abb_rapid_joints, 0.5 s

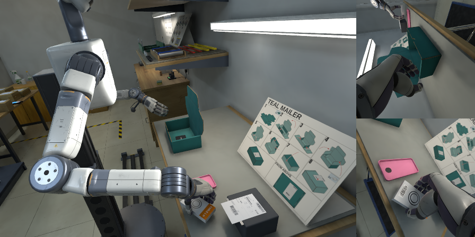R joints -29 44 27 95 82 -62 -59, 348 -500 959, 0 0 -100, 83 56 0, 55, tips 15 7 124, 21 78 125, 4 77 126, -12 78 121, -28 74 109. L joints -32 29 -7 131 50 -36 -102, 372 157 1025, 81 -1 -58, 2 100 0, 26, tips 15 -27 124, 21 -67 125, 3 -67 125, -13 -68 122, -28 -70 109. Torso joints 914. Base. Camera 223 -959 1540, 18 87 -45, 96 -26 -11
T_ROB_R: MoveAbsJ [-29.4,44.3,27.4,94.8,81.5,-62.1,-59.2], vmax, fine, tool0;
T_ROB_R: g_MoveTo 55.2;
T_ROB_R: Set_thumb [15.4,7.3,124.5];
T_ROB_R: Set_index [20.9,77.6,125.0];
T_ROB_R: Set_middle [3.9,77.3,125.7];
T_ROB_R: Set_ring [-12.3,78.1,121.5];
T_ROB_R: Set_little [-27.6,73.5,109.2];
T_ROB_L: MoveAbsJ [-32.0,28.9,-7.4,131.4,50.3,-36.2,-101.6], vmax, fine, tool0;
T_ROB_L: g_MoveTo 25.6;
T_ROB_L: Set_thumb [15.0,-26.5,124.3];
T_ROB_L: Set_index [20.7,-66.8,125.2];
T_ROB_L: Set_middle [3.4,-67.4,125.0];
T_ROB_L: Set_ring [-12.6,-68.1,121.8];
T_ROB_L: Set_little [-28.1,-69.7,109.3];
Set_torso [914.1];
Set_base [0.0,0.0,0.0];

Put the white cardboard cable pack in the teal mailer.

T_ROB_R: MoveAbsJ [-31.0,44.9,29.3,99.1,80.7,-62.9,-54.9], vmax, fine, tool0;
T_ROB_R: g_MoveTo 40.3;
T_ROB_R: Set_thumb [15.4,19.3,124.5];
T_ROB_R: Set_index [20.8,71.6,124.3];
T_ROB_R: Set_middle [4.0,72.7,125.0];
T_ROB_R: Set_ring [-12.4,78.1,121.5];
T_ROB_R: Set_little [-27.5,73.8,109.2];
T_ROB_L: MoveAbsJ [-32.1,29.0,-7.3,131.4,50.4,-36.1,-101.7], vmax, fine, tool0;
T_ROB_L: g_MoveTo 25.8;
T_ROB_L: Set_thumb [15.1,-25.8,124.3];
T_ROB_L: Set_index [20.6,-66.9,125.1];
T_ROB_L: Set_middle [3.5,-67.5,125.0];
T_ROB_L: Set_ring [-12.6,-68.4,121.7];
T_ROB_L: Set_little [-28.0,-69.9,109.3];
Set_base [0.0,0.1,0.0];
